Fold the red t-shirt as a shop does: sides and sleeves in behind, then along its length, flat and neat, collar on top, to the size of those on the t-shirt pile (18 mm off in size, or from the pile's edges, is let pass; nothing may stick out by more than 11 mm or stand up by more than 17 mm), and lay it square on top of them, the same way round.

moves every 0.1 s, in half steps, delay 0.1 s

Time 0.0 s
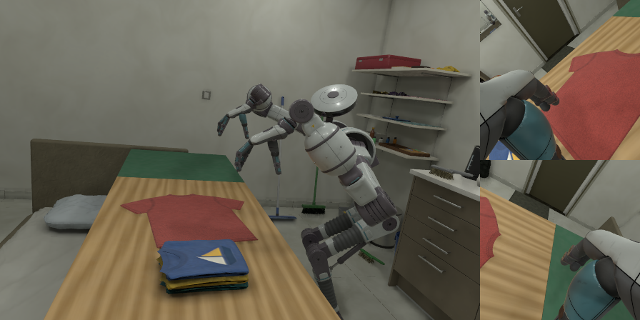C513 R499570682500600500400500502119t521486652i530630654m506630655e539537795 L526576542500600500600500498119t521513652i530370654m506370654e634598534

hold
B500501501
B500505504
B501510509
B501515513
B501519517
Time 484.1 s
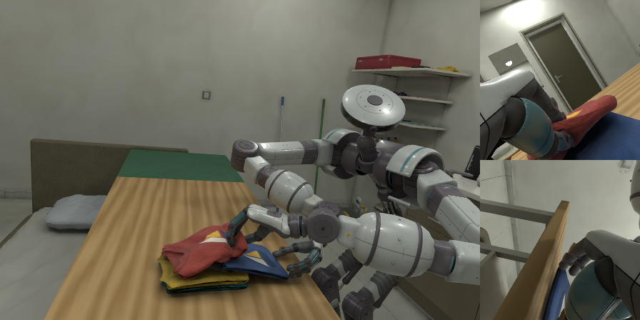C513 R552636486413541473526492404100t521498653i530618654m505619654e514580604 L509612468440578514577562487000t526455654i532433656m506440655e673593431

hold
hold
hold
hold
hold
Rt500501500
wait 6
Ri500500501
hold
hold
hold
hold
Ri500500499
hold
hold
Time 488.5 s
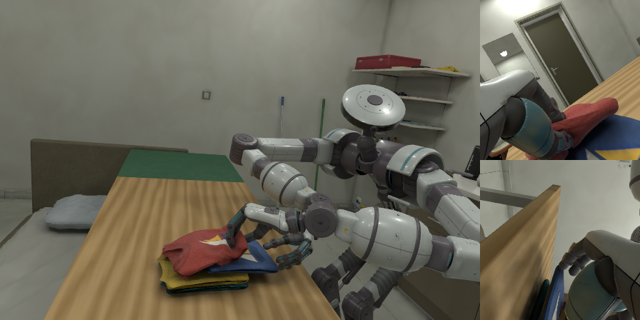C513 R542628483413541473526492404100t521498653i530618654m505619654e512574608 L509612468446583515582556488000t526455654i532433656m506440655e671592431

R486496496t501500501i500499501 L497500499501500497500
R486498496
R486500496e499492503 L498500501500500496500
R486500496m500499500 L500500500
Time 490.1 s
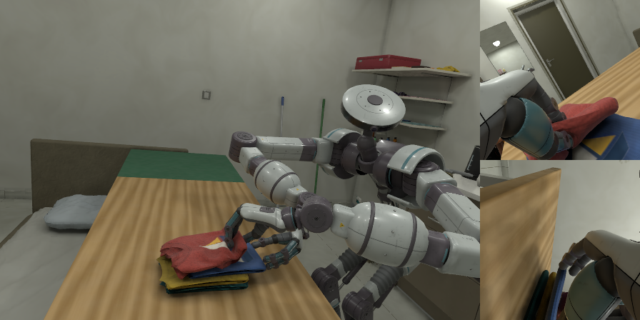C513 R532627481413541473526492404105t521493653i530618654m505618654e511572612 L509613468453587516586549488000t526455654i532433656m506440655e667589431

hold
R497500499t499503500
Rt499503500
hold
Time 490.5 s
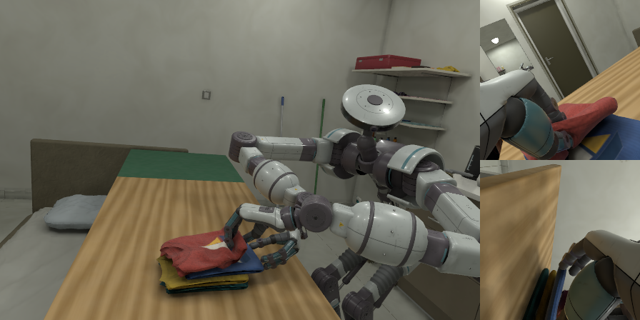C513 R531627480413541473526492404100t522497653i530618654m505618654e511572612 L509613468454587517587548489000t526455654i532433656m506440655e667589431

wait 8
Rt500501500
hold
hold
Rt499500500
hold
hold
hold
hold
Rt500500501
hold
hold
hold
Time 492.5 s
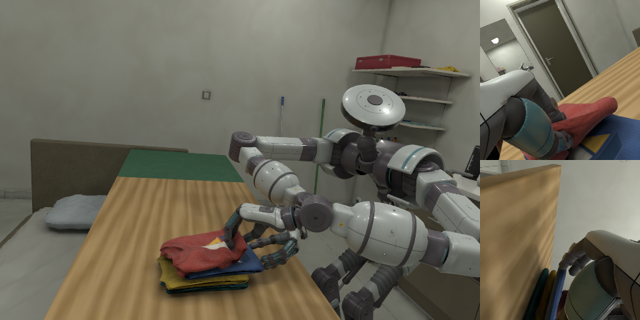C513 R531627480413541473526492404100t521498654i530618654m505618654e511572612 L509613468454587517587548489000t526455654i532433656m506440655e667589431

hold
Rt500500499
hold
hold
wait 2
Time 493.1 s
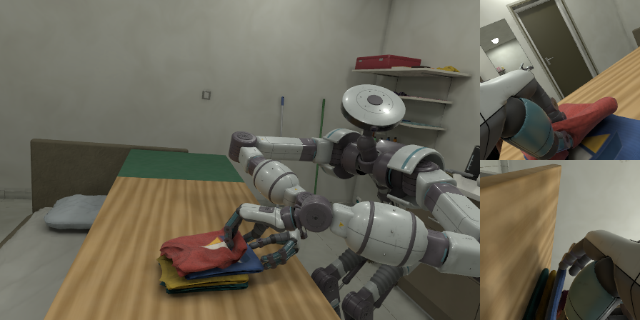C513 R531627480413541473526492404100t521498653i530618654m505618654e511572612 L509613468454587517587548489000t526455654i532433656m506440655e667589431

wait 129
R497500499
R496500498 L500500500499500498500
R494500497 L498500501
R493500495500502500500
R493500495e502492495 L497500499502502499500
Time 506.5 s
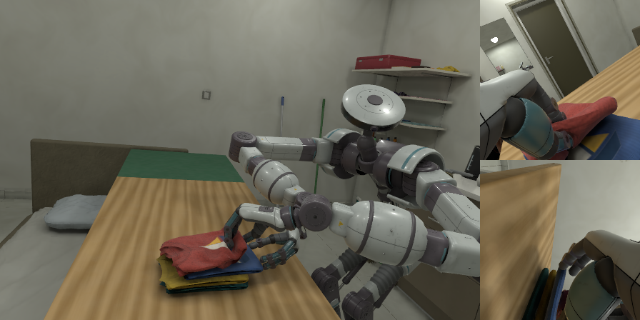C513 R530627480413541473526492404100t521498653i530618654m505618654e511572612 L509613468455588516588547489000t526455654i532433656m506440655e666589431

R493500495
R493500495 L497498499
R492502498 L497500499499500498500
R491500496500502500500 L496500498
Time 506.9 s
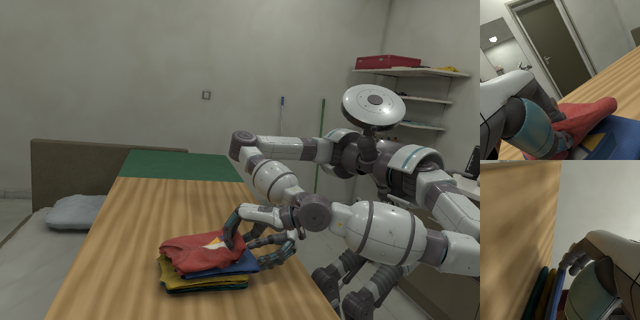C513 R529627479413541473525492404100t521498653i530618654m505618654e511571612 L508613468455588517588547488000t526455654i532433656m506440655e666589431

R488500495 L496500498
R489500493 L495500498
R487500494 L495500498
R488500495500502500500 L493500499
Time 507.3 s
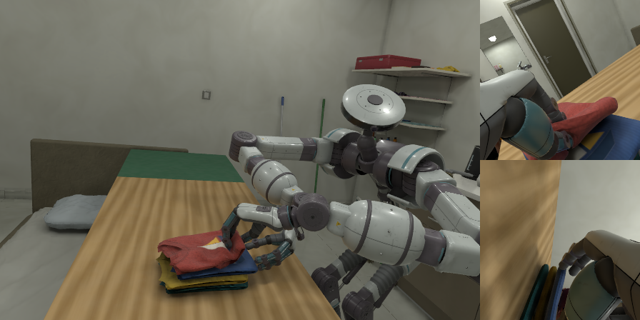C513 R527627478412541474525492403100t521498653i530618654m505618654e511572612 L507613468456588517588546488000t526455654i532433656m506440655e665589431

R488500495 L492500498
R490502494 L492498498
R490502494 L492500498
R490500494 L493500499
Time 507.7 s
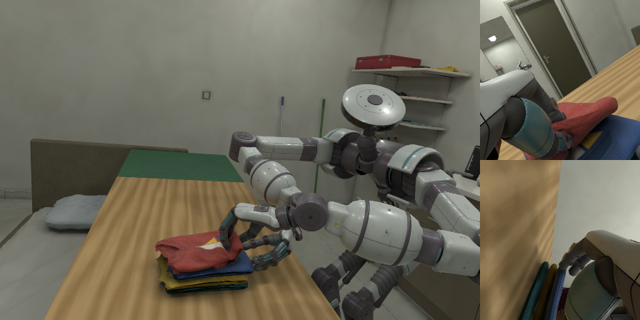C513 R525627477412541475524492403100t521498653i530618654m505618654e511572611 L506613467456588517588546488000t526455654i532433656m506440655e663589432

R491500496 L495500498
R491500496500502500500 L495500498
R492500498e502494495 L495500498
R494500497 L495500498
